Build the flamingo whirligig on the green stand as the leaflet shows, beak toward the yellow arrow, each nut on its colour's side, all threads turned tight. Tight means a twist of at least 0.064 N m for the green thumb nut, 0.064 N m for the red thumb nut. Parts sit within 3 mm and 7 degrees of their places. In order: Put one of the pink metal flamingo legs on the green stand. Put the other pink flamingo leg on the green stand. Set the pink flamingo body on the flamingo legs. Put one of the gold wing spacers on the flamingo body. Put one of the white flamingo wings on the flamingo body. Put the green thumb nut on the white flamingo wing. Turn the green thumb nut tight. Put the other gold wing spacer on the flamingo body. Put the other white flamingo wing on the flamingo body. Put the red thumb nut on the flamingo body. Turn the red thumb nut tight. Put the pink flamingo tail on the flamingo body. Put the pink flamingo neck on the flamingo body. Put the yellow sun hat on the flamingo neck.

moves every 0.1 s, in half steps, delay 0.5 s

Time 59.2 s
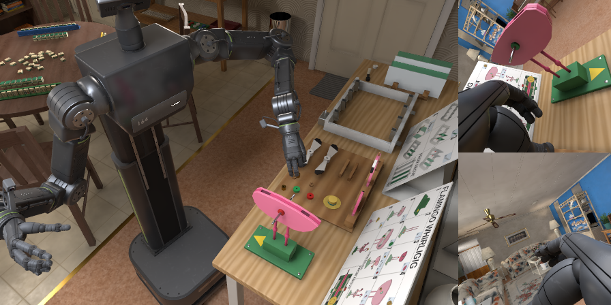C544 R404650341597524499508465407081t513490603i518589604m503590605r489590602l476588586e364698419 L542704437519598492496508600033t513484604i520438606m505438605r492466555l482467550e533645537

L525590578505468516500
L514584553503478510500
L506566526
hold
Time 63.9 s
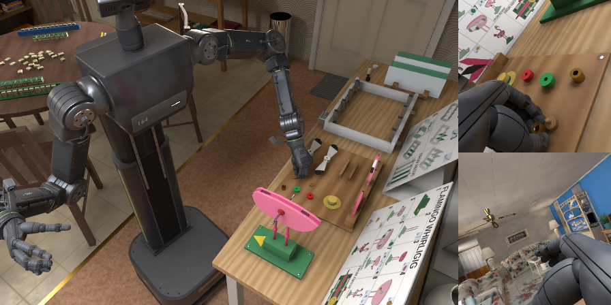C544 R404650341597524499508465407081t513490603i518589604m503590605r489590602l476588586e364698419 L553743464500600500456500590009t513472604i520451605m505450606r492466551l483467546e529651540

L486424465467494516500t500494498
L483432457461494519500t500493498r499499500l500499500
L479442450458494523500t500491498i499504499m500504498
L477448448456496523500t501491498m500505498r500499499l500499499
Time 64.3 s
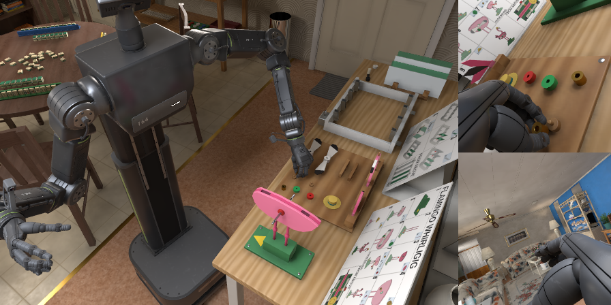C544 R404650341597524499508465407081t513490603i518589604m503590605r489590602l476588586e364698419 L553739464500600500456500590009t513472604i520451605m505450606r492466549l482467544e529647542

L476452444456498523500r500499499
L478454444456498523500
L482456443456498523500
L486458443454498523500
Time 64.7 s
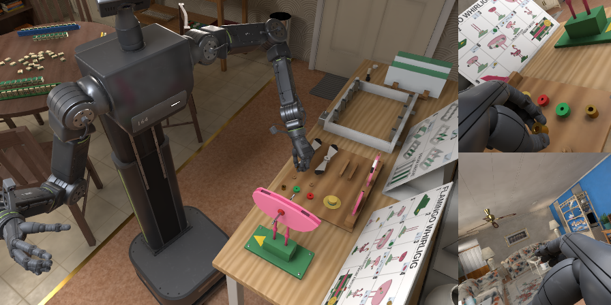C544 R404650341597524499508465407081t513490603i518589604m503590605r489590602l476588586e364698419 L551727458492598483453512587009t512472604i520451605m505450605r492465548l482465544e529641543

L490456443454500523500t501493498i499503499m499504498
L492456443454500521500t501494498e493546487
L494454445456500521500t501493498l500501501e493548483
L496456446456502523500t501494498m500503499r500500501
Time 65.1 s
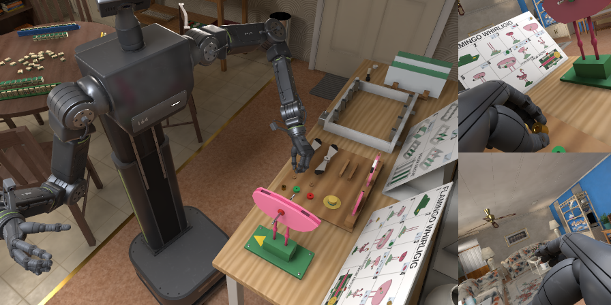C544 R404650341597524499508465407081t513490603i518589604m503590605r489590602l476588586e364698419 L547719448481590460449525582009t512472604i520452605m506450605r492464547l482465543e529644543

L496456446456504525500t501493498m500504499
L496456446456506525500t501494498m500503499
L496456444458508525500i500502499
L496460446460510525500r500500501l501500501
